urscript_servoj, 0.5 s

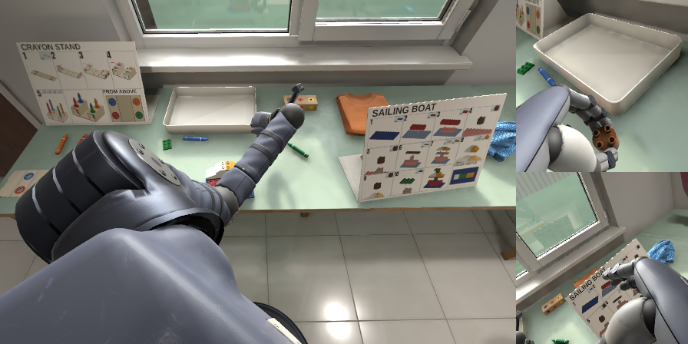R joints 47 26 -18 126 -124 83 -102, 501 -46 1235, 4 85 -53, 100 -2 3, 96, tips 15 -12 123, 21 106 124, 4 106 125, -13 107 122, -28 104 102. L joints 20 14 10 79 -31 -87 106, 543 507 832, 37 16 -91, 40 -92 0, 24, tips 16 -30 123, 24 -68 125, 7 -69 125, -10 -42 56, -22 -41 51. Torso joints 754. Base. Head 49 54. Camera 98 54 1455, 38 44 -81, 75 -66 0
servoj([0.8150, 0.4488, -0.3165, 2.2009, -2.1569, 1.4509, -1.7805]) # right
rq_move(0) # right
set_thumb([0.015, -0.012, 0.123]) # right
set_index([0.021, 0.106, 0.124]) # right
set_middle([0.004, 0.106, 0.125]) # right
set_ring([-0.013, 0.107, 0.122]) # right
set_little([-0.028, 0.104, 0.102]) # right
servoj([0.3500, 0.2398, 0.1704, 1.3870, -0.5468, -1.5202, 1.8522]) # left
rq_move(192) # left
set_thumb([0.016, -0.030, 0.123]) # left
set_index([0.024, -0.068, 0.125]) # left
set_middle([0.007, -0.069, 0.125]) # left
set_ring([-0.010, -0.042, 0.056]) # left
set_little([-0.022, -0.041, 0.051]) # left
set_torso([0.754])
set_base([0.000, 0.000, 0.0000])
set_head([0.8492, 0.9507])

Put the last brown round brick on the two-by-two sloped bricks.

servoj([0.8171, 0.4481, -0.3173, 2.2016, -2.1583, 1.4527, -1.7785]) # right
servoj([-0.1295, 0.3662, 0.2931, 2.0491, -0.1601, -1.4882, 1.4477]) # left
rq_move(231) # left
set_thumb([0.019, -0.058, 0.111]) # left
set_index([0.021, -0.051, 0.120]) # left
set_middle([0.005, -0.054, 0.119]) # left
set_ring([-0.010, -0.043, 0.056]) # left
set_little([-0.021, -0.041, 0.051]) # left
set_base([0.000, 0.000, 0.0002])
